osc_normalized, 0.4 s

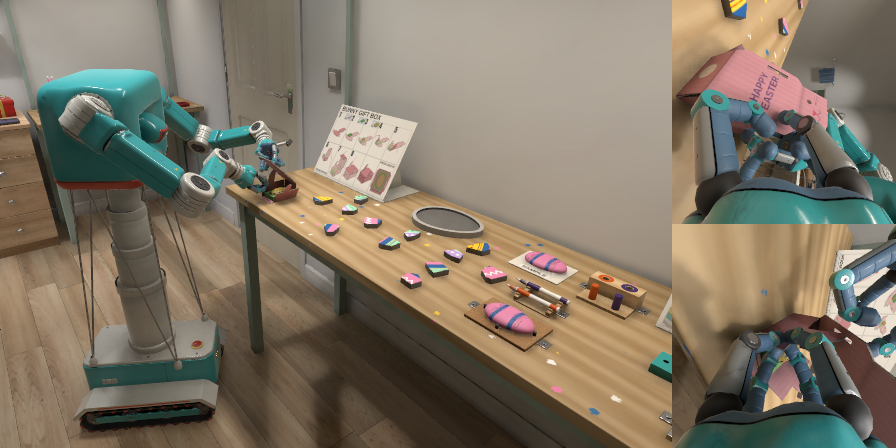R 461 58 42, 66 48 -58, 75 -38 54, 2, tips 0 -8 122, 8 0 123, 0 7 123, -7 0 123. L 497 79 113, 20 -93 -32, 60 -15 79, 6, tips 0 0 123, 19 0 91, 0 -20 91, -19 0 90. Base. Camera 514 -1501 615, 12 90 -42, 99 -13 1

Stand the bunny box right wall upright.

[0.000, 0.000, 0.000, 0.000, 0.000, 0.000, 0.82, 0.000, -0.054, 0.009, 0.069, 0.000, 0.016, 0.000, 0.068, 0.017, -0.060, 0.000, 0.015, 0.000, 0.000, 0.000, 0.000, 0.000, 0.000, 0.91, 0.000, 0.000, 0.000, 0.000, 0.000, 0.000, 0.000, 0.000, 0.000, 0.000, 0.000, 0.000, 0.000, 0.000, 0.000]
